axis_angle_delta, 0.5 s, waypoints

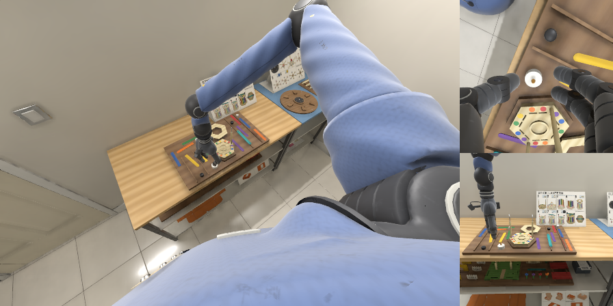R 604 -81 126, -1 -1 -100, 78 62 -1, 44, tips 0 -34 177, 15 32 178, -15 32 178. Base. Head -20 55. Camera 125 -29 878, 53 -19 -82, -34 -94 0

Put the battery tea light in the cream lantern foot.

position: 1.3 -3.1 -3.1; rotation: -0.01 -0.21 -0.98 1.9; gripper: 4.4; thumb: 0.0 -0.1 0.0; index: 0.0 0.0 0.0; middle: 0.0 0.0 0.0
base: 0.0 0.0 0.0
head: 0.1 0.0
